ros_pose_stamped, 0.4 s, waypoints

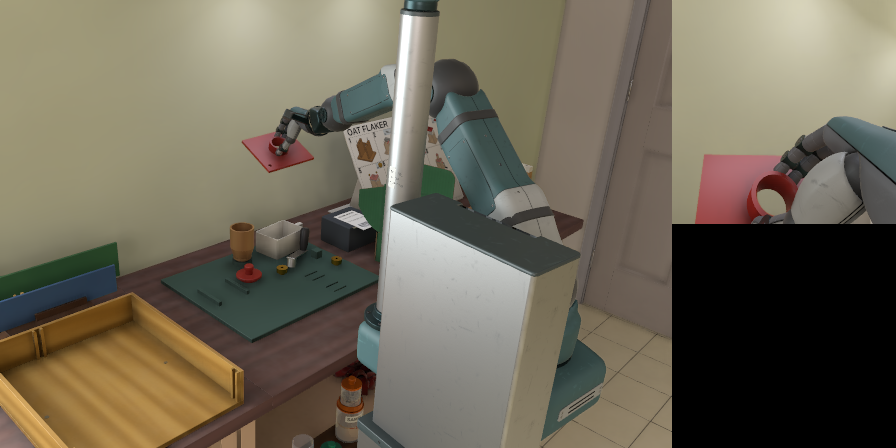R 140 782 1147, -23 55 -80, 52 77 37, 41, tips 16 18 125, 21 75 126, 4 74 125. Base. Camera -738 -479 1613, 59 70 -40, 78 -63 5
pose: {position: {x: 0.1399, y: 0.7821, z: 1.1467}, orientation: {x: -0.233, y: -0.920, z: -0.249, w: 0.191}}
gripper: {position: 0.0413}
thumb: {thumb_x: 0.0158, thumb_y: 0.0177, thumb_z: 0.1245}
index: {index_x: 0.0211, index_y: 0.0745, index_z: 0.1257}
middle: {middle_x: 0.0039, middle_y: 0.0736, middle_z: 0.1253}
base: {forward: 0.0000, left: 0.0000, turn_left: 0.000}

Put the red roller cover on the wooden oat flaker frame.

pose: {position: {x: 0.1404, y: 0.7817, z: 1.1468}, orientation: {x: -0.233, y: -0.920, z: -0.249, w: 0.191}}
gripper: {position: 0.0263}
thumb: {thumb_x: 0.0162, thumb_y: 0.0316, thumb_z: 0.1221}
index: {index_x: 0.0211, index_y: 0.0651, index_z: 0.1236}
middle: {middle_x: 0.0042, middle_y: 0.0687, middle_z: 0.1235}
base: {forward: 0.0744, left: 0.0001, turn_left: 0.004}
